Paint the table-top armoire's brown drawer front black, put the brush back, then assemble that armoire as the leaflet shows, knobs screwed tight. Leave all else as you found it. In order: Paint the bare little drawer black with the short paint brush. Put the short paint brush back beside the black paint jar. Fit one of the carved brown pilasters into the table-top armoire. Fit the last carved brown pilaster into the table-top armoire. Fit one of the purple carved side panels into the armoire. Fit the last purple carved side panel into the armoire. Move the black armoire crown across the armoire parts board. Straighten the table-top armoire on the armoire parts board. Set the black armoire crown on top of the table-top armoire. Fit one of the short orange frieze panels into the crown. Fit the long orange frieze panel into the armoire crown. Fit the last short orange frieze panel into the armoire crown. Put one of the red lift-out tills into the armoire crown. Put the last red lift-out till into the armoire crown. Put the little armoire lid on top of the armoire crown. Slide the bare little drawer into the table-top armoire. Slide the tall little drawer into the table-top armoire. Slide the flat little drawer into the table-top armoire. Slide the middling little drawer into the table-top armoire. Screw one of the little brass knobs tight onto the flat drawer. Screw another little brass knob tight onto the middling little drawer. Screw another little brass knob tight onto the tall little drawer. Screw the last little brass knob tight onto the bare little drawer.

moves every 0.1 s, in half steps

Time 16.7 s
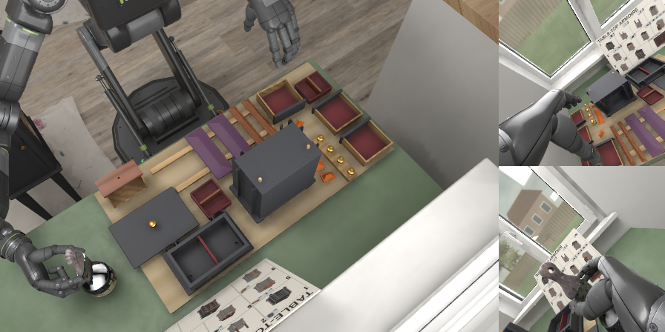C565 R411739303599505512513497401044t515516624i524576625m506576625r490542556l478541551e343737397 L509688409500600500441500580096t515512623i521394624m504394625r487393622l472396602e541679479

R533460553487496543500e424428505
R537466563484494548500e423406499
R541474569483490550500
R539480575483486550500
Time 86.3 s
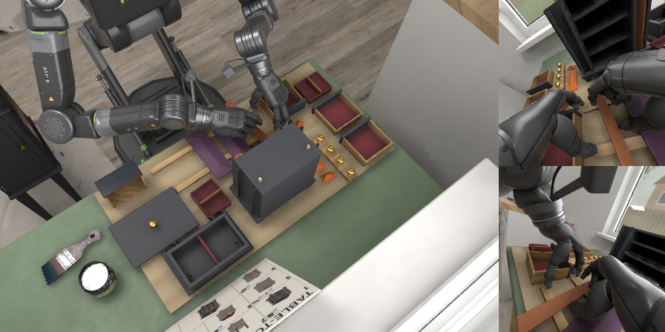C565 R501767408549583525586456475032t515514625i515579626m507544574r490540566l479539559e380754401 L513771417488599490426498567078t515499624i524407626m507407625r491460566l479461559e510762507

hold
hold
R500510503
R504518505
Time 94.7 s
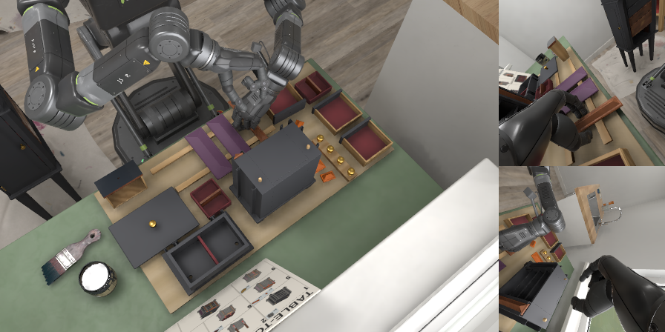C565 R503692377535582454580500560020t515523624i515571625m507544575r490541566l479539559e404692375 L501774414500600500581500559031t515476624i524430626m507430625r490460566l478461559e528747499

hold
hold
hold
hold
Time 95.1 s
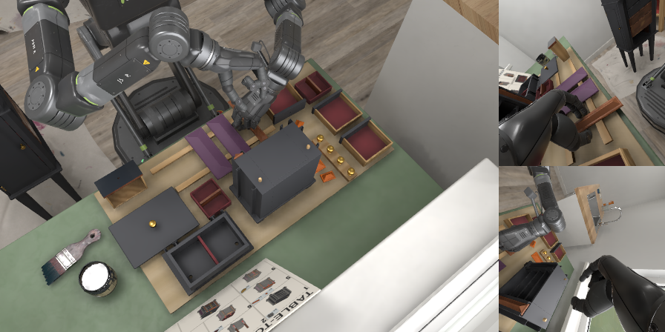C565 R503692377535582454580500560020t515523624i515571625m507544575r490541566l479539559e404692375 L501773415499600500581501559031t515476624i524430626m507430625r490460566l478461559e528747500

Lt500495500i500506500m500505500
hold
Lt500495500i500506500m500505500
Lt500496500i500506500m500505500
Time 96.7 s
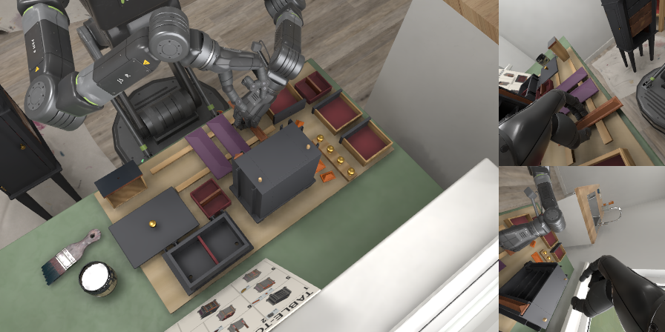C565 R503692377535582454580500560020t515523624i515571625m507544575r490541566l479539559e404692375 L501773415499600500581501559020t515471624i524436626m506436625r490460559l479460554e528747500

hold
Ll501501500
hold
hold
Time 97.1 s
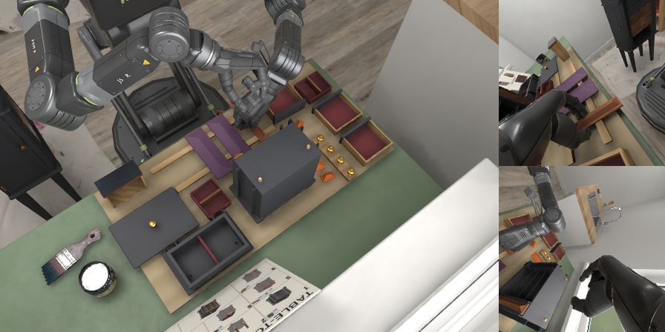C565 R503692377535582454580500560020t515523624i515571625m507544575r490541566l479539559e404692375 L501773414499600500581501559020t515471624i524436626m506436625r490459558l479460553e528747500

Ll501501501
hold
hold
hold
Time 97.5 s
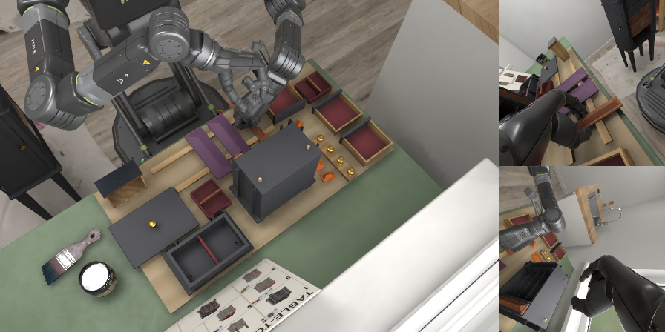C565 R503692377535582454580500560020t515523624i515571625m507544575r490541566l479539559e404692375 L501773414499600500581501559020t515471624i524436626m506436625r490459558l479461553e528747500

hold
hold
L499476502
L499454502
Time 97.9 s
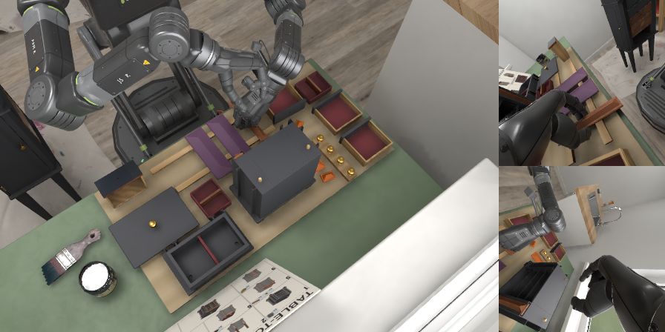C565 R503692377535582454580500560020t515523624i515571625m507544575r490541566l479539559e404692375 L501772415499600500581501559020t515471624i524436626m506436625r490459558l479461553e528747499

L503442500492500497500e508490493
L507440498482500494500
L513430492467500487500
L521422488456502482500
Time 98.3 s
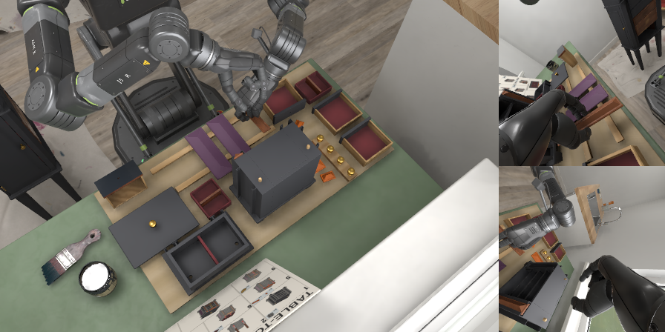C565 R503692377535582454580500560020t515523624i515571625m507544575r490541566l479539559e404692374 L503759413504599487581504559020t515471624i524436626m506436625r490459558l479461553e530745500

L528414486448500479500
L534410481445498476500
L539404475444496475500
L543404470447494475500
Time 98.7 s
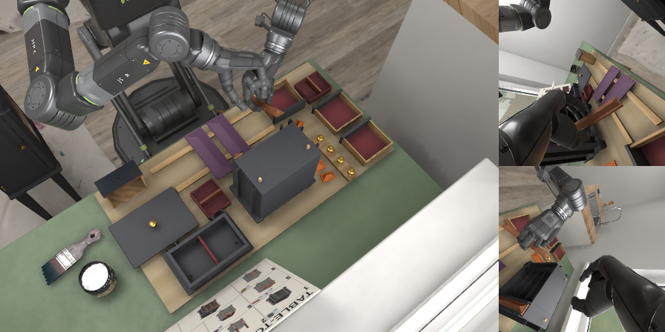C565 R503692377535582454580500560020t515523624i515571625m507544575r490541566l479539559e404692374 L511740407520585451582513556020t515471624i524436626m506436625r490459558l479461553e534743505

R497498500 L543402467447492475500
L539404465448492473500e497504498
L535410464448490473500e489510492
L531418463449486474500e483518490
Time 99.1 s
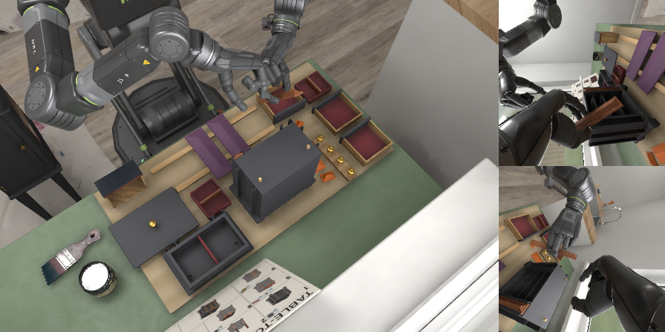C565 R503692377535582454580500560020t515523624i515571625m507544575r490541566l479539559e404692374 L520719399537556426581519555020t515471624i524436626m506436625r490459558l479461553e533743505

L525428464448484473500e474526488
L518442466449482474500
L512458471454484475500
L505474476461484478500
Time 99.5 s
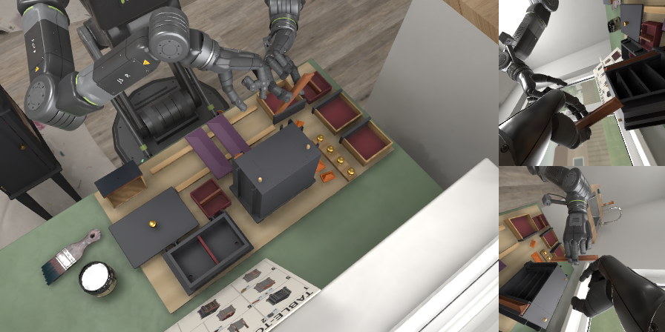C565 R503692377535582454580500560020t515523624i515571625m507544575r490541566l479539559e404692374 L526705391553519417579525556020t515471624i524436626m506436625r490459558l479461553e527749503

L502492484472488484500
L497502490480492490500
L498504496
hold
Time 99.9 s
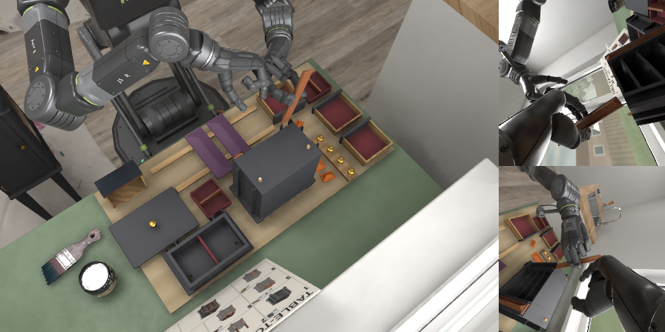C565 R503692377535582454580500560020t515523624i515571625m507544575r490541566l479539559e404692374 L526704388559502419577528557020t515471624i524436626m506436625r490459558l479461553e521754502

hold
hold
hold
L499508502
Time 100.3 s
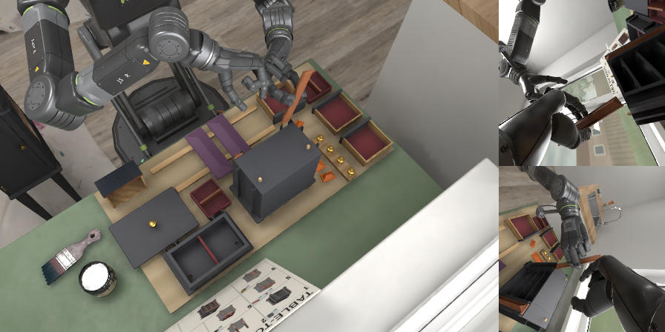C565 R503692377535582454580500560020t515523624i515571625m507544575r490541566l479539559e404692374 L526704388559502419577527557020t515471624i524436626m506436625r490459558l479461553e521754502

L500518500498500499500
L502516497
L505506496
L509498502
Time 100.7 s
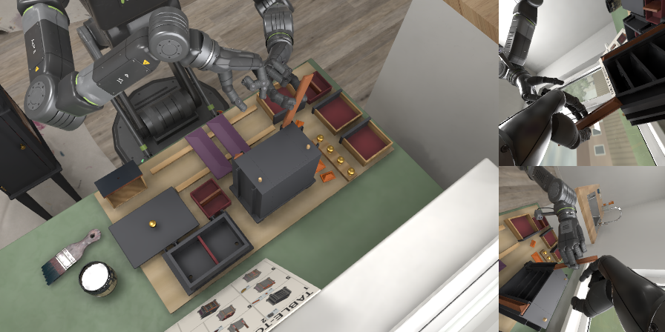C565 R503692377535582454580500560020t515523624i515571625m507544575r490541566l479539559e404692374 L527707388559502419577527557020t515471624i524436626m506436625r490459558l479461553e521755504

L510498507
L501500506505500494500
L491504498510500487500
L486504495511500486500
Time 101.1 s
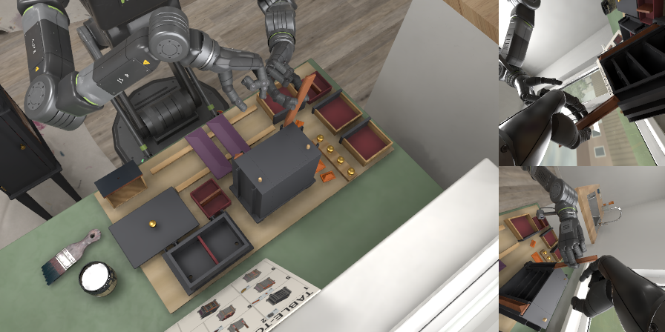C565 R503692377535582454580500560020t515523624i515571625m507544575r490541566l479539559e404692374 L528708388559501419578522558020t515471624i524436626m506436625r490459558l479461553e523753505

L486506492510500487500
L483506492511500486500
L483510492513500482500e506492485
Re497494498 L483512492515500484500e507492488
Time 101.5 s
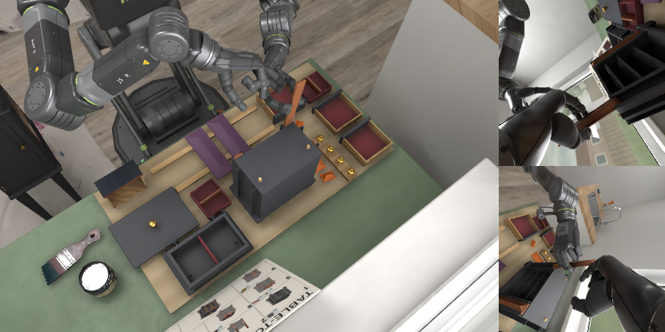C565 R503692377535582454580500560020t515523624i515571625m507544575r490541566l479539559e404692374 L525710386559501420580509559020t515471624i524436626m506436625r490459558l479461553e524751503

L488510493512500487500e506492489
L492502497506500492500
hold
hold
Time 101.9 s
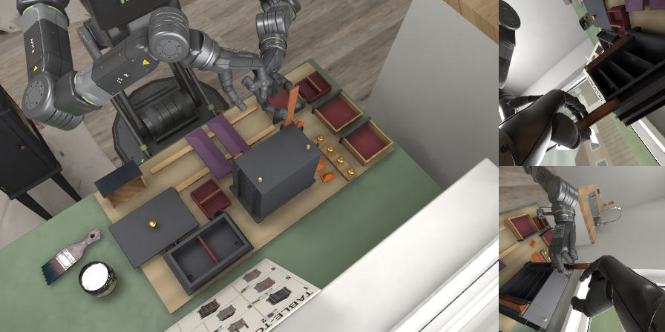C565 R503692377535582454580500560020t515523624i515571625m507544575r490541566l479539559e404691374 L523712385560502420580500560020t515471624i524436626m506436625r490459558l479461553e525750501

hold
hold
L497498500
hold
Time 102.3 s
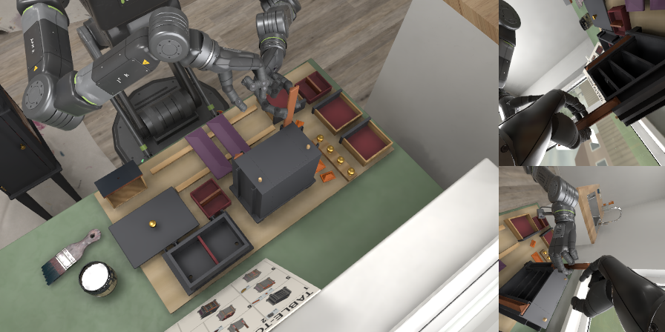C565 R503692377535582454580500560020t515523624i515571625m507544575r490541566l479539559e404691374 L523711385560502420580501560020t515471624i524436626m506436625r490459558l479461553e525750501

L496498502
hold
hold
hold
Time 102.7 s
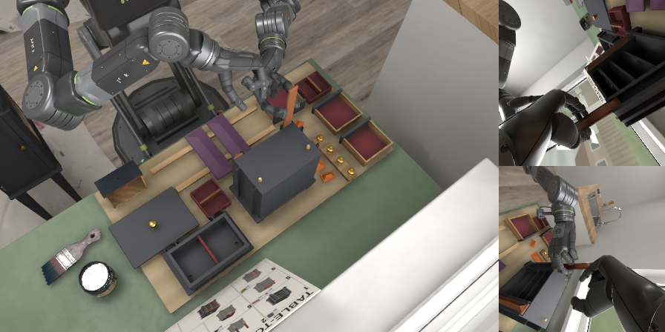C565 R503692377535582454580500560020t515523624i515571625m507544575r490541566l479539559e404691374 L523712385560502420580501560020t515471624i524436626m506436625r490459558l479461553e525751501

L497514500
L497530500503500500500
L499540502
R504498505 L499538502
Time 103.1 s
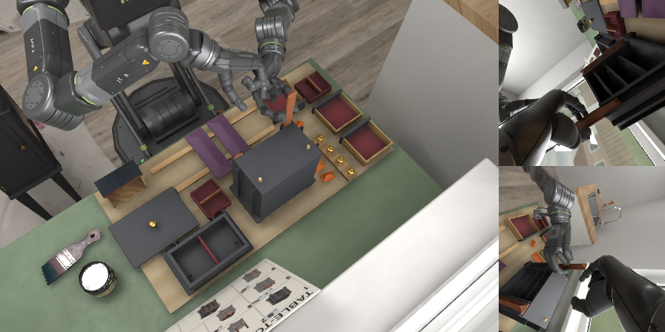C565 R503692377535582454580500560020t515523624i515571625m507544575r490541566l479539559e404691374 L523717385560503420580500560020t515471624i524437626m506436625r490459558l479461553e524752503

R530506520 L499534502
R559518537 L499526502502500501500
R577528548 L500514500
R577534548
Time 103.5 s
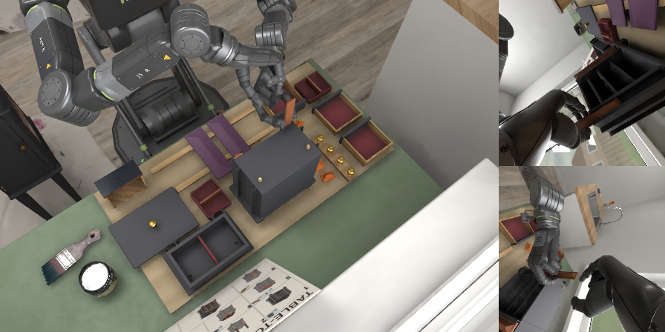C565 R513695383534582455580500560020t515523624i515571625m507544575r490541566l479539559e413692378 L523723385560504420580500560020t515471624i524437626m506436625r490459558l479461553e522754505

R555534529
R534532508498500499500
R516528492
R510524487
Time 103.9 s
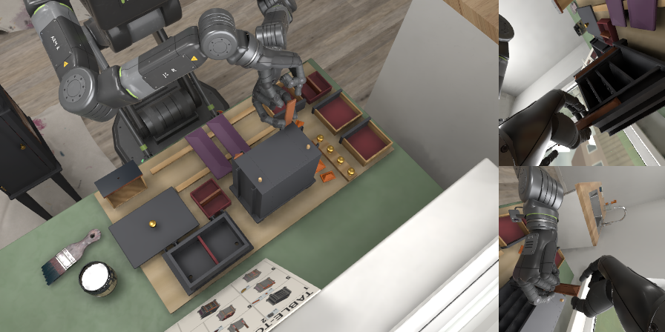C565 R523703386534582454580500560020t515523624i515571625m507544575r490541566l479539559e420694381 L523723385560504420580500560020t515471624i524437626m506436625r490459558l479461553e522754505

R503512492500500500500
R500502497
hold
hold
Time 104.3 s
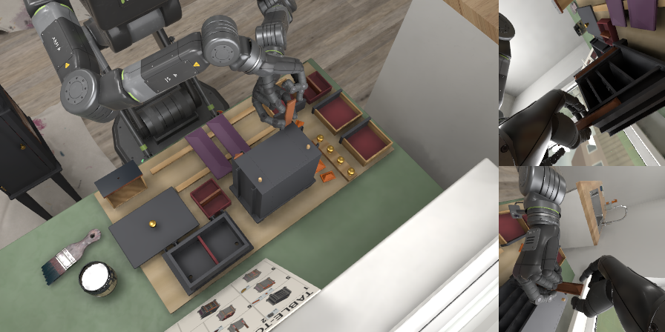C565 R524705385534582454580501560020t515523624i515571625m507544575r490541566l479539559e420695381 L523723385560504420580500560020t515471624i524437626m506436625r490459558l479461553e522754505

hold
hold
hold
R496498502
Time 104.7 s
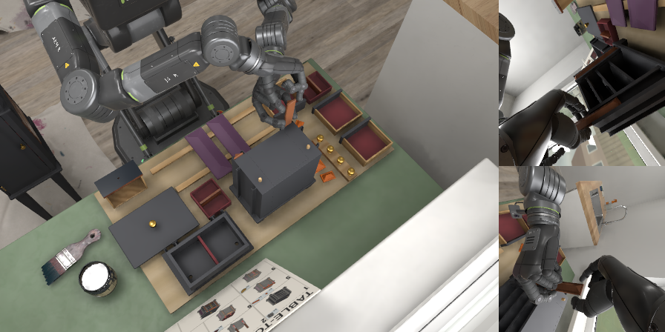C565 R524705385534582454580500560020t515523624i515571625m507544575r490541566l479539559e420695381 L523723385560504420580500560020t515471624i524437626m506436625r490459558l479461553e522754505

hold
hold
hold
R496498499t500505500i500496500
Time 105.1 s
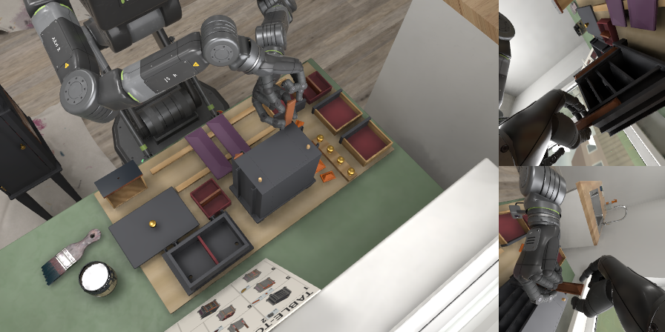C565 R523705385534582454580500560020t515523624i515571625m507544575r490541566l479539559e420695381 L523723385560504420580500560020t515471624i524437626m506436625r490459558l479461553e522754505

hold
Rt500505500i500496500
R497498500t500504500i500496500
Rt500504500i500496500
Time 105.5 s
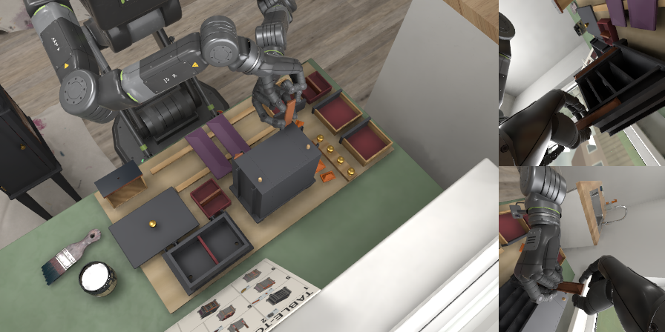C565 R523705385534582454580500560012t515528624i515567625m507544575r490541566l479539559e419695381 L523723385560504420580500560020t515471624i524437626m506436625r490459558l479461553e522754505

Rt500504500i500495500
Rt500501500i500499500
Rt500505498i500495498m500500498r500500499
Rt500508497i501491497m500500497r500500497l500500497
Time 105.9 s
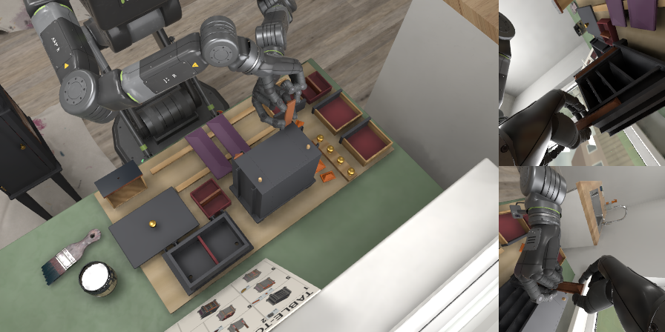C565 R523705385534582454580500560010t515530625i515566626m507544574r490541566l479539559e419695381 L523723385560504420580500560020t515471624i524437626m506436625r490459558l479461553e522754505

Rl501500497
Rt500508498m500500497r500500497
Rm500500497r500500497l501501497 Lt501495499i500503499m500502499
Rm500500497 Lt499500500i500501500m500501500
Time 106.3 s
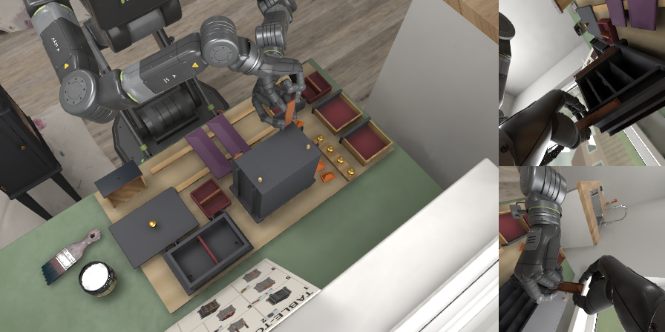C565 R523705385534582454580500560009t515530624i515565625m507544570r490541562l479539556e419696381 L523723385560504420580500560020t515471624i524437626m506436625r490459558l479461553e522754505

Rm500500497r500500497 Lt500501500i500499500m500499500
Rm500500497r500500497l500500498 Lt500502500i500498500m500498500
Lt500502500i500497500m500497500
Rm500500497r500501497l500500498 Lt500503500i500497500m500497500
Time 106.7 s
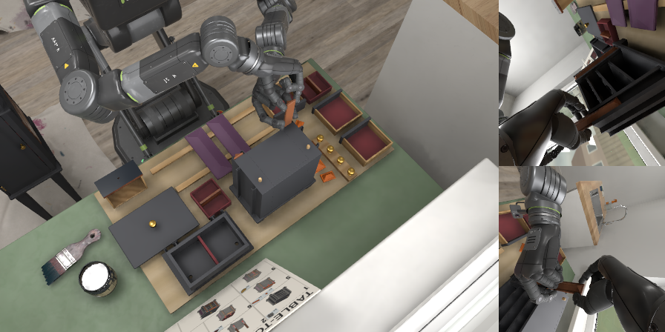C565 R523705385534582454580500560009t515530624i515565625m507544567r490540559l479540553e419696381 L523723385560504420580500560024t515474624i524434626m506434625r490459558l479461553e522754505

Lt500505500i500493500m500494500r500500502l500500502
Rm500500497l500501499 Ll500500503
Lm500496500r500501506l500501503
Rm500501498r499501499 Ll500500502
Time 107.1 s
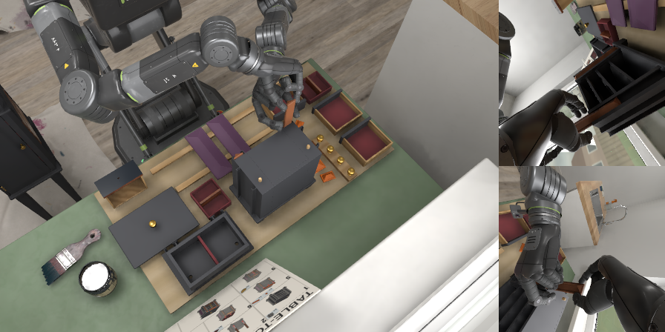C565 R523705385534582454580500560009t515530624i515565625m507544564r490541557l479540552e419696381 L523723385560504420580500560035t514478624i524428626m506428625r490460560l479461556e522754505

Lr500501503l500500502
Rl500501499 Lr500500502
Lr500500502l500500502
hold
